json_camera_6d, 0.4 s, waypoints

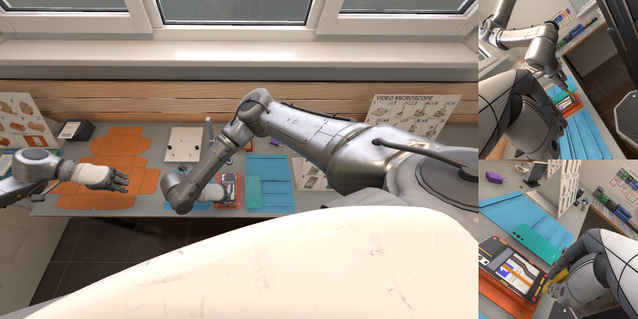R -85 159 741, 6 48 87, 99 -10 -2, 4, tips 17 42 133, 26 62 135, 7 63 135, -11 36 73. L -408 108 625, 30 47 83, -95 15 26, 0, tips 23 -48 87, 19 -50 134, 6 -47 80, -11 -44 71. Base. Head -18 60. Camera 837, 0 -50 -87
{"right": {"position": [-0.085, 0.159, 0.741], "rotation": [-0.082, -0.869, 0.487, 0.995, -0.103, -0.015], "gripper": 0.004, "thumb": [0.017, 0.042, 0.133], "index": [0.026, 0.062, 0.135], "middle": [0.007, 0.063, 0.135], "ring": [-0.011, 0.036, 0.073]}, "left": {"position": [-0.408, 0.108, 0.625], "rotation": [-0.001, 0.868, -0.497, -0.955, 0.147, 0.258], "gripper": 0.000, "thumb": [0.023, -0.048, 0.087], "index": [0.019, -0.050, 0.134], "middle": [0.006, -0.047, 0.080], "ring": [-0.011, -0.044, 0.071]}, "base": [0.000, 0.000, 0.000], "head": [-0.315, 1.046]}

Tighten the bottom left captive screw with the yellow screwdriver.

{"right": {"position": [-0.085, 0.161, 0.745], "rotation": [-0.056, -0.871, 0.487, 0.997, -0.079, -0.026], "gripper": 0.000, "thumb": [0.021, 0.061, 0.125], "index": [0.024, 0.052, 0.131], "middle": [0.006, 0.053, 0.130], "ring": [-0.011, 0.036, 0.073]}, "left": {"position": [-0.408, 0.108, 0.625], "rotation": [-0.001, 0.868, -0.497, -0.955, 0.147, 0.258], "gripper": 0.000, "thumb": [0.023, -0.048, 0.087], "index": [0.018, -0.051, 0.134], "middle": [0.006, -0.047, 0.080], "ring": [-0.011, -0.044, 0.071]}, "base": [0.000, 0.000, 0.000], "head": [-0.313, 1.046]}
